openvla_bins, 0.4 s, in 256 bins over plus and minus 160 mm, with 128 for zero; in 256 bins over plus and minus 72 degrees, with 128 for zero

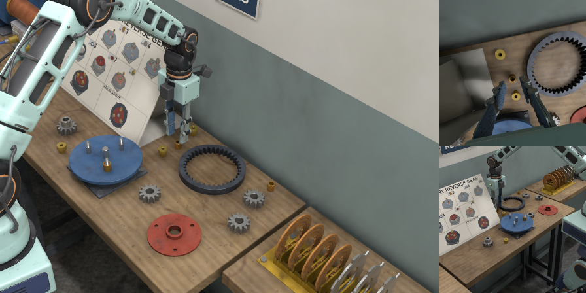R -115 -40 1410, -7 77 63, 74 46 -48, 38. Base. Camera 934, 7 -77 -64

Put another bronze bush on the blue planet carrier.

128 143 143 128 128 128 70 128 128 128
